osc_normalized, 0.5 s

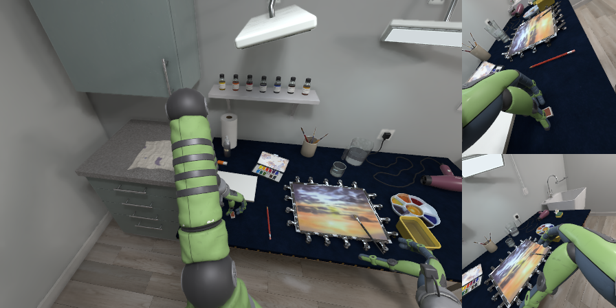R 510 58 297, 24 73 -64, 96 -29 3, 118, tips 15 -28 141, 23 110 144, 6 110 144. L 315 538 26, -8 3 -100, -96 28 9, 34, tips 15 -16 147, 23 -64 143, 6 -66 144. Camera 17 75 852, 41 65 -64, 85 -53 0

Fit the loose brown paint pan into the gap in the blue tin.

[0.000, 0.000, 0.000, 0.000, 0.000, 0.000, -1.00, 0.000, 0.000, 0.000, 0.000, 0.000, 0.000, 0.000, 0.000, 0.000, -0.003, 0.003, -0.034, 0.000, 0.000, 0.000, 0.39, 0.005, -0.004, -0.003, 0.000, -0.001, -0.003, -0.005, 0.004, 0.000]
